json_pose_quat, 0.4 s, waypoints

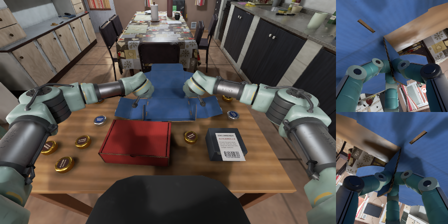R 726 -117 60, 72 2 -69, -3 100 0, 0, tips 0 -8 146, 4 5 144, -5 5 146. L 720 116 59, 72 1 -69, -3 100 -1, 0, tips 0 8 145, 4 -4 145, -6 -4 146. Base. Head 0 45. Camera 105 0 518, 71 0 -71, 0 -100 0
{"right": {"position": [0.726, -0.117, 0.060], "rotation": [0.393, -0.013, 0.919, 0.005], "gripper": 0.000, "thumb": [0.000, -0.008, 0.146], "index": [0.004, 0.005, 0.144], "middle": [-0.005, 0.005, 0.146]}, "left": {"position": [0.720, 0.116, 0.059], "rotation": [0.393, -0.014, 0.919, 0.002], "gripper": 0.000, "thumb": [0.000, 0.008, 0.145], "index": [0.004, -0.004, 0.145], "middle": [-0.006, -0.004, 0.146]}, "base": [0.000, 0.000, 0.000], "head": [0.001, 0.785]}

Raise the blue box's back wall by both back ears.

{"right": {"position": [0.716, -0.118, 0.052], "rotation": [0.433, -0.013, 0.901, 0.004], "gripper": 0.044, "thumb": [0.000, 0.023, 0.122], "index": [-0.029, -0.016, 0.110], "middle": [0.029, -0.017, 0.108]}, "left": {"position": [0.711, 0.116, 0.051], "rotation": [0.432, -0.014, 0.902, 0.001], "gripper": 0.044, "thumb": [0.000, -0.022, 0.122], "index": [-0.029, 0.017, 0.110], "middle": [0.029, 0.017, 0.109]}}
